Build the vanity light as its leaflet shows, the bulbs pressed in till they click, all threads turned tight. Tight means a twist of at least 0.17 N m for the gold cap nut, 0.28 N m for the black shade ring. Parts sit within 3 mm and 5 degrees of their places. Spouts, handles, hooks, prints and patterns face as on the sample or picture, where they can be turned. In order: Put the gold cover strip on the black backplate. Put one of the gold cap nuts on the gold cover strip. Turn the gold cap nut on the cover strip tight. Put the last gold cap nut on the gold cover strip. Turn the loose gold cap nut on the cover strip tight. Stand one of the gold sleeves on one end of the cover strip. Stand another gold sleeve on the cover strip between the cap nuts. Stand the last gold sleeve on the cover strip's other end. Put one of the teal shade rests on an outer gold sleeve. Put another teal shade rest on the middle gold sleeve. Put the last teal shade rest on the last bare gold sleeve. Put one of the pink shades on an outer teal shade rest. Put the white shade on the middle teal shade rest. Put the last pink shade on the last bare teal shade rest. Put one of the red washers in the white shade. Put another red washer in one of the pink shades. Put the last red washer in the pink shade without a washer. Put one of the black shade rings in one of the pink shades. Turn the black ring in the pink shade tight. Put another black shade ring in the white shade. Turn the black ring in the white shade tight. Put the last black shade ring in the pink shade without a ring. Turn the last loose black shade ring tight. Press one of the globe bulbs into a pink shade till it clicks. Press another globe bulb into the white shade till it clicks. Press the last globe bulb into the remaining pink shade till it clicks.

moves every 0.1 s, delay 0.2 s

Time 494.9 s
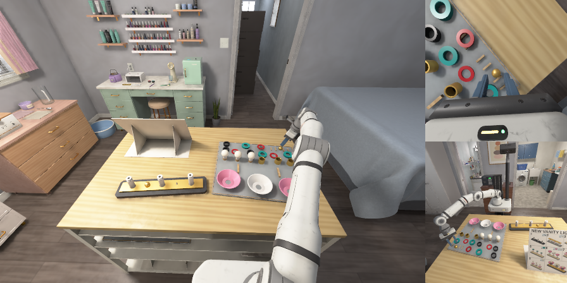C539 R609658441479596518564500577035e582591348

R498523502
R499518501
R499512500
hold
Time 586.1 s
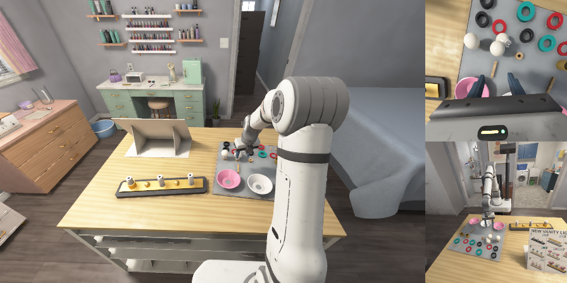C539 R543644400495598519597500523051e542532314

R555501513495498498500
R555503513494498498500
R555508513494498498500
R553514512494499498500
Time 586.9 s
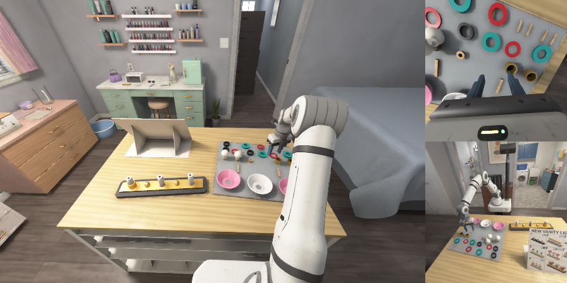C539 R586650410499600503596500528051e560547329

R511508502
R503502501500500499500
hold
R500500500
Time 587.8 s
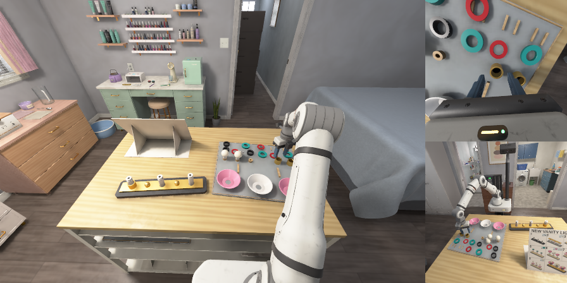C539 R594656412500600500596500530051e566555334

R501525499
R500522500
R500516500
R500509500
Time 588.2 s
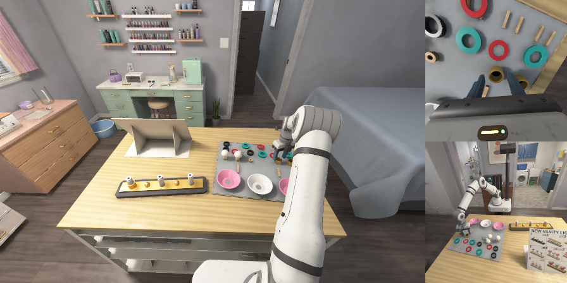C539 R594663412500600500596500530051e567558336

hold
hold
R500500500500500500480
hold
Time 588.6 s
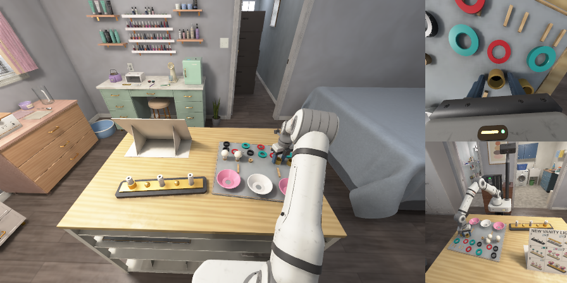C539 R595667412500600500596500529051e568560338

hold
hold
hold
hold
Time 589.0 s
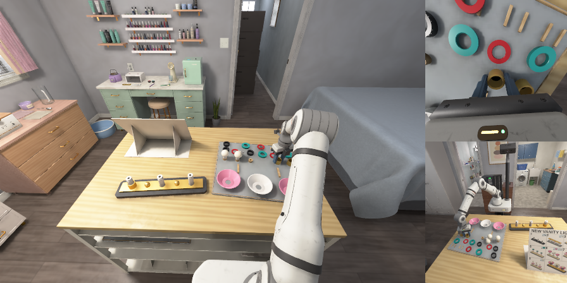C539 R595668412500600500596500529036e568560338

R500499500500500500495
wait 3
R500489500
R499479500
R495475498
R488478497
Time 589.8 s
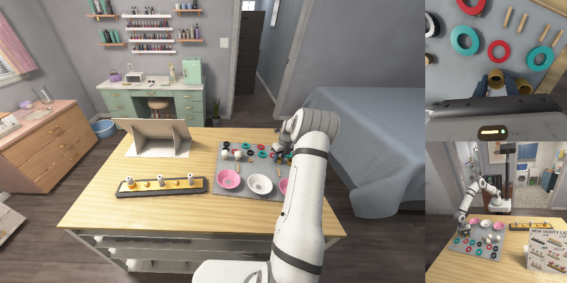C539 R594665412500600500596500530035e567559337

R473481494500501500500
R458483490500502500500
R450486488500502500500
R447490487499502501500
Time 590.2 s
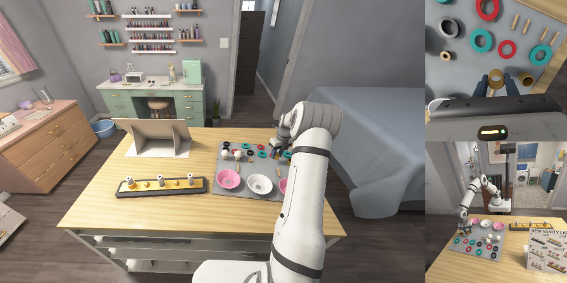C539 R586656410500600500596500529035e563553334

R447493487499503501500
R446494487500503500500
R446494487500502500500
R447494487500502500500
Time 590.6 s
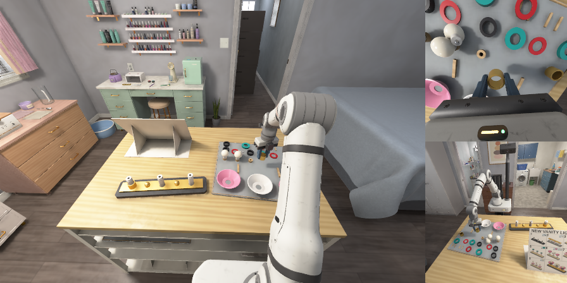C539 R564652404500600500597500525035e552544328

R447495487500502501500
R446495487500502501500
R446494487500502500500
R447494487500502500500
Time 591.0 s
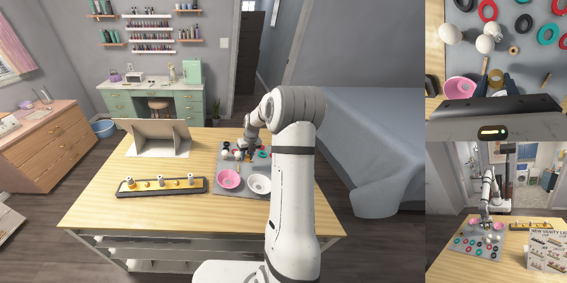C539 R538650398500600500598500522035e539538322

R447494487500502501500
R447494488500502501500
R446494487500502500500
R446495487499502500500
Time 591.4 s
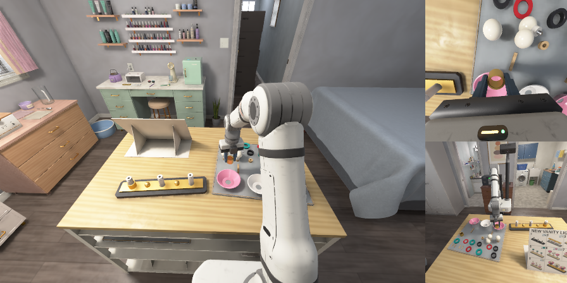C539 R518647393500600500598500519035e531536319

R447495487500502501500
R447495488500503501500
R446494487
R446494488500502500500
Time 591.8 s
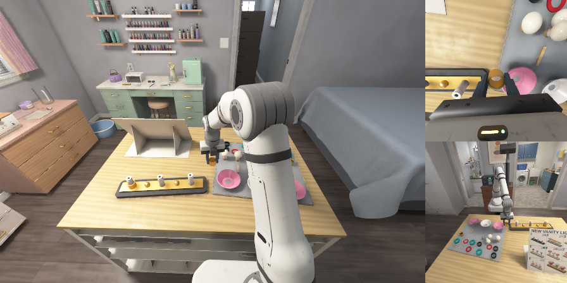C539 R493645387500600500599500515035e519535315

R446495488500502500500
R447495487500502500500
R447495487500502501500
R447494488500503501500
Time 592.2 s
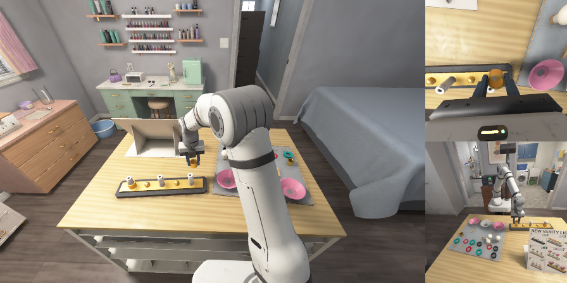C539 R472643382501600500599499512035e512536313

R447495488
R447495488500502500500
R453495489500502500500
R462496491
